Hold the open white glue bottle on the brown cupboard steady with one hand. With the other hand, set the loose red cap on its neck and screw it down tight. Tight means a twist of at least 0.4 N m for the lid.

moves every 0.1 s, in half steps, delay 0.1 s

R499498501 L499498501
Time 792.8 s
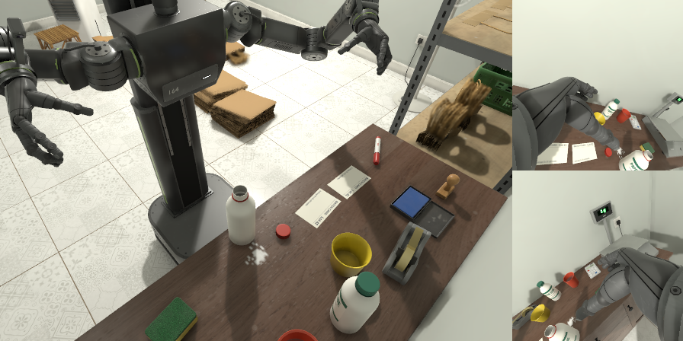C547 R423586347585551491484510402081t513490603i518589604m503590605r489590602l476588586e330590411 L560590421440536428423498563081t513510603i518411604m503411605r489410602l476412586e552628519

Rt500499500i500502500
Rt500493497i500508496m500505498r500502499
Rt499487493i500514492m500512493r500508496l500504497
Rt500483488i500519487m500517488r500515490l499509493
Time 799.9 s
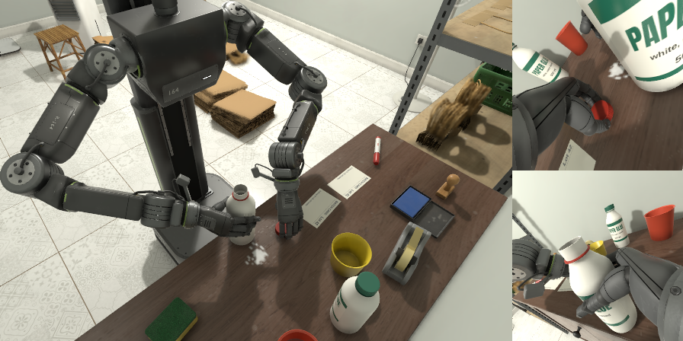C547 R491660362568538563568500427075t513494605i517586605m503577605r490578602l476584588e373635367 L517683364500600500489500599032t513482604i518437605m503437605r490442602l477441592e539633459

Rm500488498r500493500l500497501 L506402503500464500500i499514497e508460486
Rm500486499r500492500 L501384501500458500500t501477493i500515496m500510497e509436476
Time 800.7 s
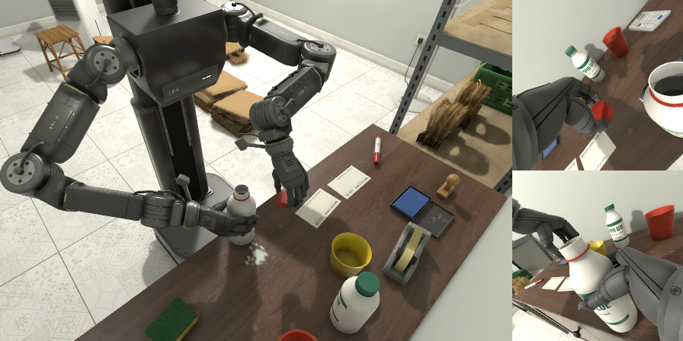C547 R491660362568538563568500427065t514500606i517580607m503576606r489577602l476578591e373635367 L516650364500600500449500586032t513482604i517437605m502438605r490443602l477441592e540606451

Rt497529499m501488498r501491500 L449422496500456500500e426356459
L433448496501454499500e406378454
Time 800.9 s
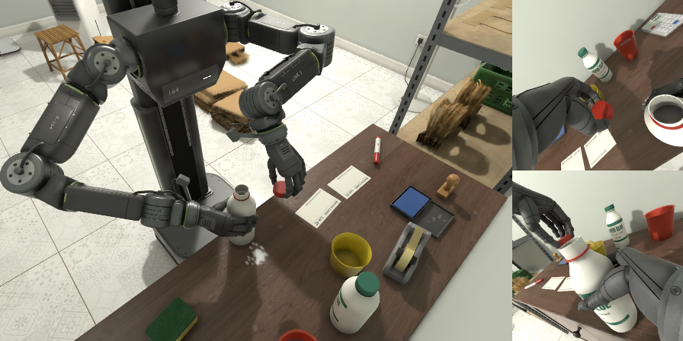C547 R491660362568538563568500427065t514500606i517580607m503576606r489577602l476578591e373635367 L512638364499600500435499576032t513481604i517437605m502437605r490443602l477441592e537593448

L423470495501454499500e391400453
L418490495500458500500e388428454
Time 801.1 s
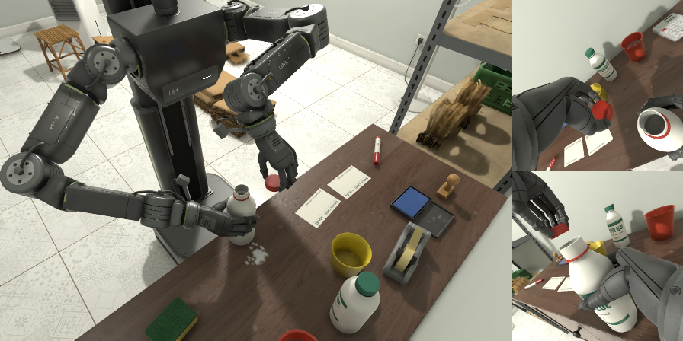C547 R491660362568538563568500427064t514501606i517580607m504576605r490577602l476578591e373635367 L507633363500600500426500567032t513481604i517437605m502437605r490443602l477441592e529581444

L421504495500464500500e392452458
L438510497500472500500t502471490i500519495m502512496e414474467
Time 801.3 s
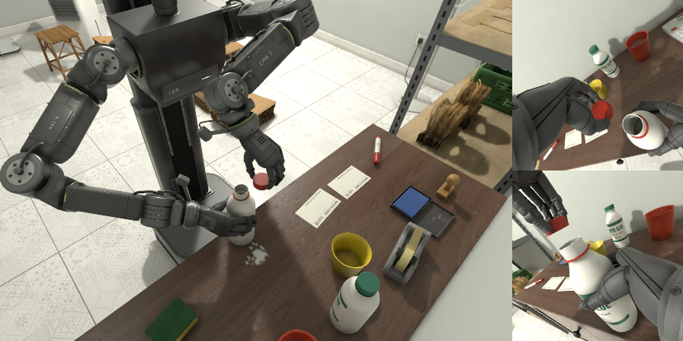C547 R491660362568538563568500427063t513502606i518580607m504576605r490577602l476578591e373635367 L500632362500600501417499556032t513481604i517437605m502437605r490443602l477441592e519574440

L456510498500482500500e437488477
L476506500499490499500
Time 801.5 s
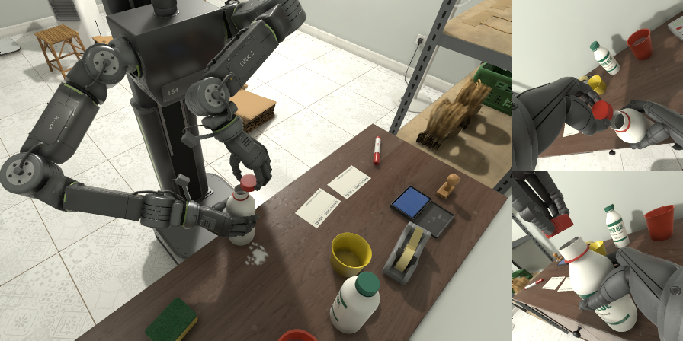C547 R491660362568538563568500427063t513502606i518579607m504576605r490577602l476578591e373635367 L495633362500600501413500549032t513481604i517437605m502437605r490443602l477441592e511571437

L490502502
hold
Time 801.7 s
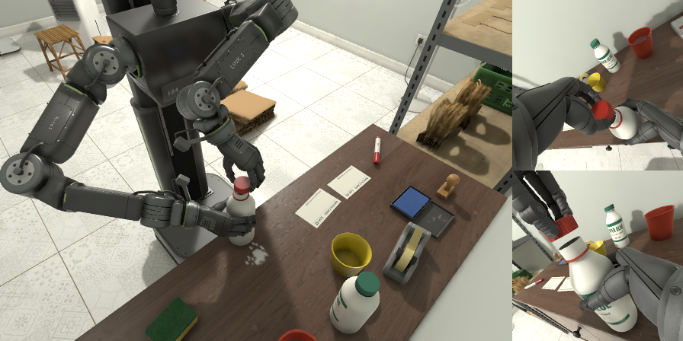C547 R491660362568538563568500427063t513502606i518579607m504576605r490577602l476578591e373635367 L491634361500600501410500544032t513481604i518437605m504437605r490443602l477441592e507570436

hold
L499502504499500504500
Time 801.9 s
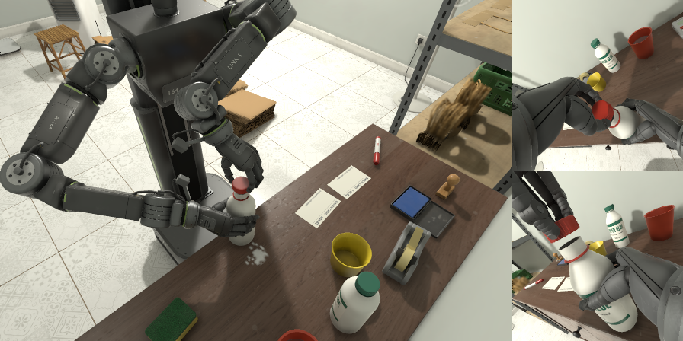C547 R491660362568538563568500427063t513502606i518579607m504576605r490577602l476578591e373635367 L490634361500600500410500544032t513481604i518437605m504437605r490443602l477441592e507570435

L497506506497500506500
L496510507e513514498
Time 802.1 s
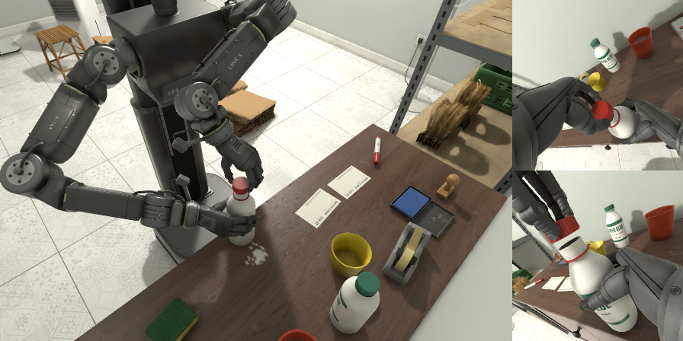C547 R491660362568538563568500427063t513502606i518579607m504576605r490577602l476578591e373635367 L490634361499600500410499544032t513481604i518437605m504437605r490443602l477441592e507570436

L497512506497500503500e511516497
Rt497527500i500491502m500488499
